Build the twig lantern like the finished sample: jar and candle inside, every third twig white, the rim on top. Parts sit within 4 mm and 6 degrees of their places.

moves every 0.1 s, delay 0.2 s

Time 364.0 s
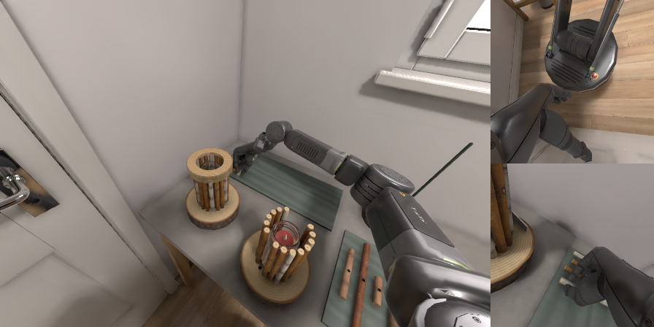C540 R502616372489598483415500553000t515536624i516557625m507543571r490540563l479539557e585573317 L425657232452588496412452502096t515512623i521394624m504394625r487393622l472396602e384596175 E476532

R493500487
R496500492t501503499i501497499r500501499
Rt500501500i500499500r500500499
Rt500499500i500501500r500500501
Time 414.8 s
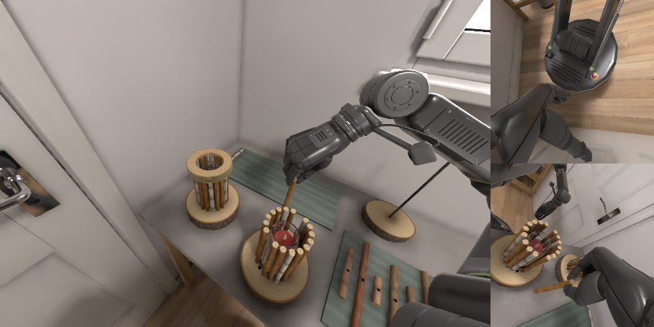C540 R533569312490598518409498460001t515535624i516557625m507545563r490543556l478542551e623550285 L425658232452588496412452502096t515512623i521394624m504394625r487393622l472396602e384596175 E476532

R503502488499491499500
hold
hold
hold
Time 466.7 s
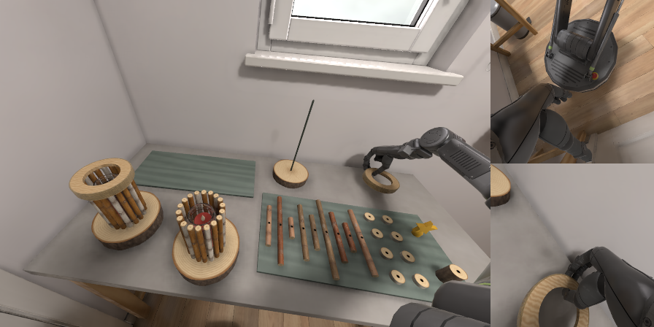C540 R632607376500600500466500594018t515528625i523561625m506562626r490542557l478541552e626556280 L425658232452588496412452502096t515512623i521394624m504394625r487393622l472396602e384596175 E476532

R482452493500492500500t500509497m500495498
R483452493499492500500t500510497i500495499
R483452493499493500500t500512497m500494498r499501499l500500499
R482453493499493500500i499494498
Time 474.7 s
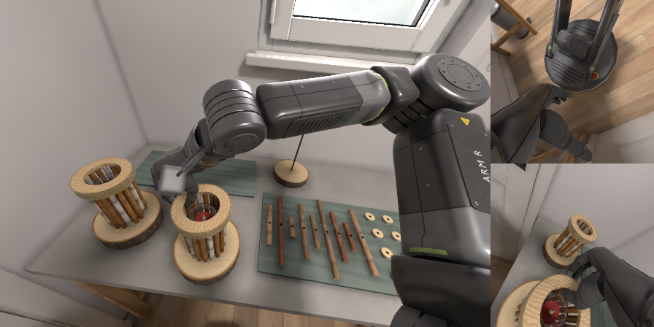C540 R471573304498600499407499536019t515527624i524561625m506562625r490543556l478541551e571519317 L425658232452588496412452502096t515512623i521394624m504394625r487393622l472396602e385596175 E476532

Rt500497500i500503500m500503500
Rt500492500i500510500m500509500r500498503l501499503
Rt500494500m500509500r501497504
Rt500496500m500507500r500498507l501498506
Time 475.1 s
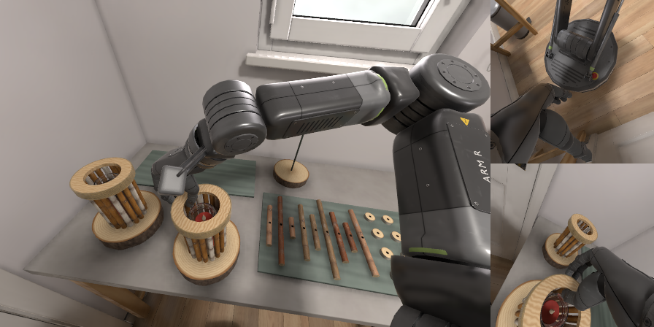C540 R471573304498600499407499536025t515525624i524564625m506565625r490543556l478541551e571519317 L425658232452588496412452502096t515512623i521394624m504394625r487393622l472396602e385596175 E476532

Ri500503500r500499505
hold
Rr500500502l500500503
R501494500r500500502l500500502
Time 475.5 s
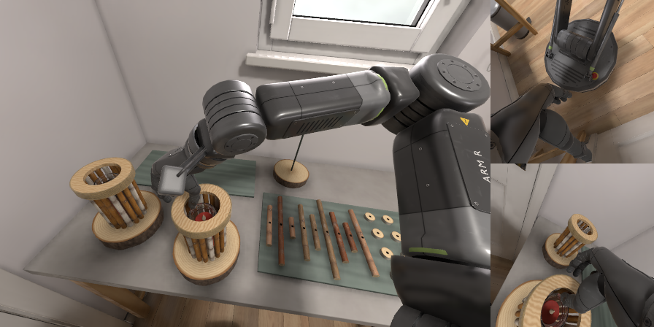C540 R471573304498600499407499536039t514520624i524573625m506573625r490540563l479539557e571519317 L425658232452588496412452502096t515512623i521394624m504394625r487393622l472396602e385596175 E476532

R501485500r500500502
R501477499r500500502l501500501
R503474499e503490494
R509475500e510490492
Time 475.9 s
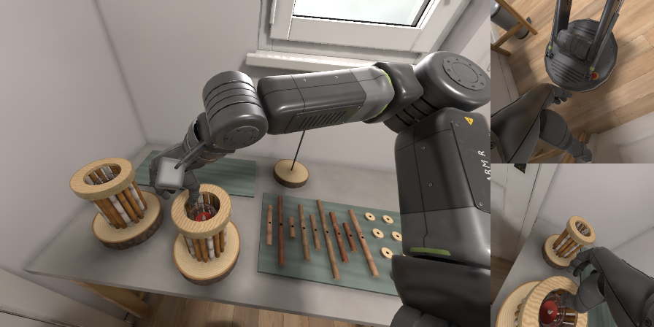C540 R471568304498600499407499536039t514520624i524573625m506573625r490540565l478539559e572518316 L425658232452588496412452502096t515512623i521394624m504394625r487393622l472396602e385596175 E476532

R519478502
R532482503t500495500i500506500m500505500
R543486503t500489500i500511500m500511500
R550489503t500485500i500515500m500515500
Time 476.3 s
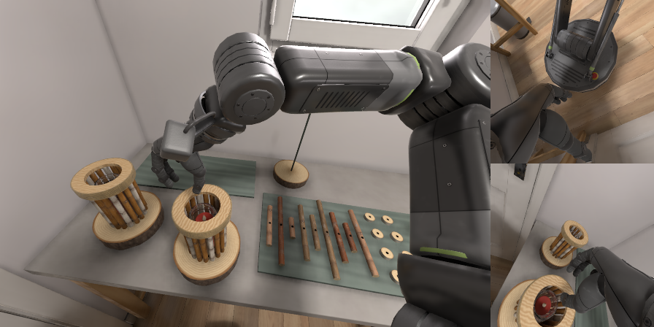C540 R476561304498600499407499536039t515520625i524573625m506574625r490540566l479539559e576516314 L425658232452588496412452502096t515512623i521394624m504394625r487393622l472396602e385596175 E476532

R551489503
R546490502e542517481
R538492502e533514482
R525495501
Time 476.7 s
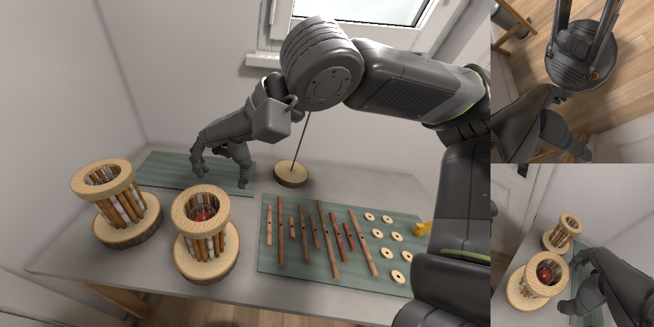C540 R497556306498600499407498536069t514505625i524588625m506589626r490540566l479539559e597524306 L425658232452588496412452502096t515512623i521394624m504394625r487393622l472396602e384596175 E476532

R512497501
hold
hold
R499500500
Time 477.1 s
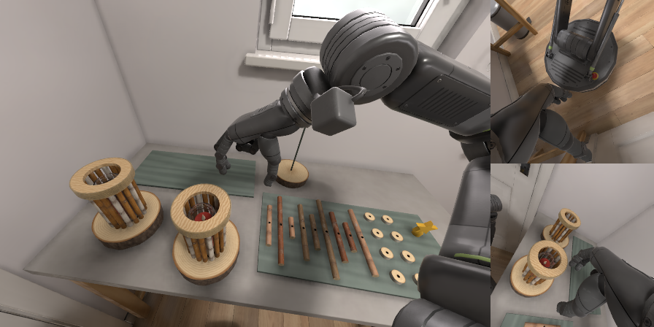C540 R504554306498600499407499536070t514504624i524589625m506589626r490540566l479539559e603526303 L425658232452588496412452502096t515512623i521394624m504394625r487393622l472396602e384596175 E476532

hold
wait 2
R499500500
hold
hold
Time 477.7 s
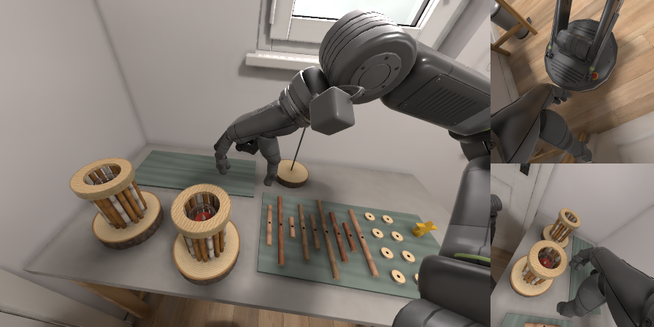C540 R503554306498600499407499536070t514504624i524589625m506589626r490540566l479539559e603526303 L425658232452588496412452502096t515512623i521394624m504394625r487393622l472396602e384596175 E476532

hold
hold
hold
hold
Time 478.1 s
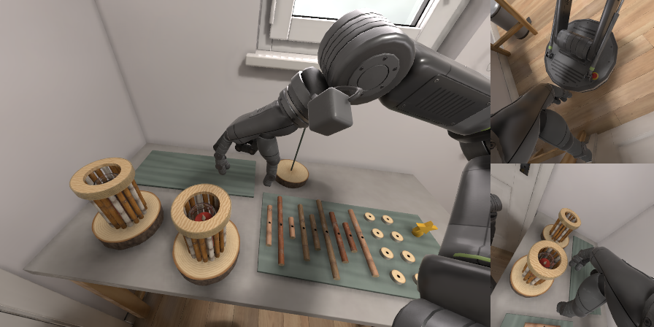C540 R503554306498600499407499536070t514504624i524589625m506589626r490540566l479539559e603526303 L425658232452588496412452502096t515512623i521394624m504394625r487393622l472396602e384596175 E476532

hold
hold
hold
hold
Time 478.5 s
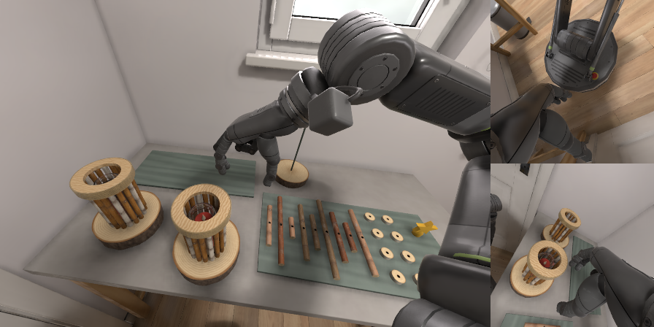C540 R503554306498600499407499536070t514504624i524589625m506589626r490540566l479539559e603526303 L425658232452588496412452502096t515512623i521394624m504394625r487393622l472396602e384596175 E476532

done
